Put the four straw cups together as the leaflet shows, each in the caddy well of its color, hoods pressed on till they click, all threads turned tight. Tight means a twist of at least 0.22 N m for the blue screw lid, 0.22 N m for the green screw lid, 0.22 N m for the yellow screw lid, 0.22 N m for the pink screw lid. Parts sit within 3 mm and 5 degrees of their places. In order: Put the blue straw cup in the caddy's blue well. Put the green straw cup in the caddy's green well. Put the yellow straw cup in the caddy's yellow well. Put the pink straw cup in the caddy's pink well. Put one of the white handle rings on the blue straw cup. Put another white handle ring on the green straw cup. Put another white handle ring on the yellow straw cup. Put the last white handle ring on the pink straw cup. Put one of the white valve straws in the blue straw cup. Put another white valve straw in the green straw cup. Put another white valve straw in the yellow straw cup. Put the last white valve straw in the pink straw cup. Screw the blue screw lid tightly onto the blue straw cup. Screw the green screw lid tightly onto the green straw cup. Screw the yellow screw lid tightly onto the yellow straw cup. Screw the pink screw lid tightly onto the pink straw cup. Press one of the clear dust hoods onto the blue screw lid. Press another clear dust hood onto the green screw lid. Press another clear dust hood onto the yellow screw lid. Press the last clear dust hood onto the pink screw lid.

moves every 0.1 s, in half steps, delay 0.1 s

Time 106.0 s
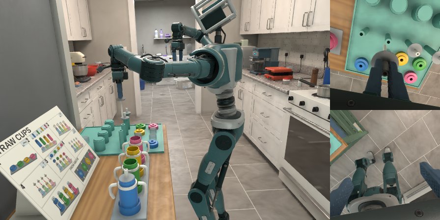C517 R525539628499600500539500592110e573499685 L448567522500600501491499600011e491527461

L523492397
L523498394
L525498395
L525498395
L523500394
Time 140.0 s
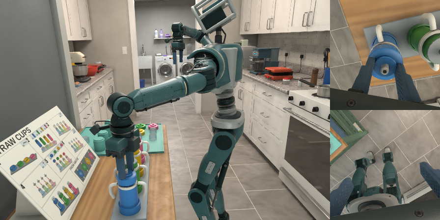C517 R526540628499600500539501592110e573499685 L471597398499600500550501587034e534533437

Re501492501 L499518499500608497500e500504500
L499518499499608499500e503502500
L500518497500608500500e503502500
L500518497500606500500e501502499
L499518499500608500500e499504499
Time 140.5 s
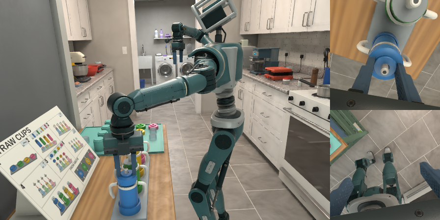C517 R526540628499600500539501592110e573498685 L471597398499600500600501506034e535534437

L499516499500604500500e503502500
L500508500500580500500e504500498
L500498500500550500500e504502498
L501496499500524500500
L500498500500508500500
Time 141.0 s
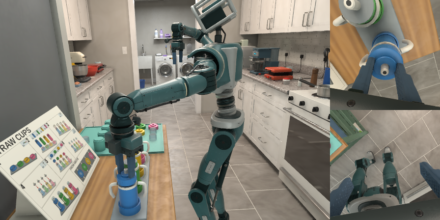C517 R525539627499600500539500592110e573498685 L470597398499600500581501441034e535534437

L500498500
hold
hold
L500500500500500500511
hold
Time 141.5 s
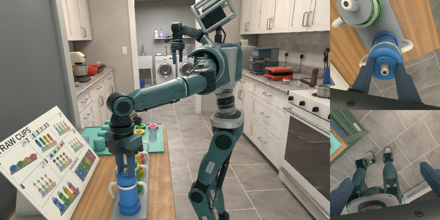C517 R525539627499600500539500592110e573498685 L471597398499600500580501440035e535534437

hold
hold
hold
hold
L500496500500454500500
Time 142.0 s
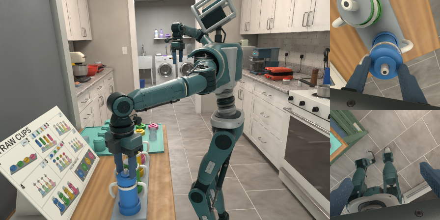C517 R525539627499600500539500592110e573498685 L471597398499600500580501440045e535534437

L500494500500408500500
L500496500499390501500
L500498500499386501500e503502500
L500500500499386501500
L500500500500386500500
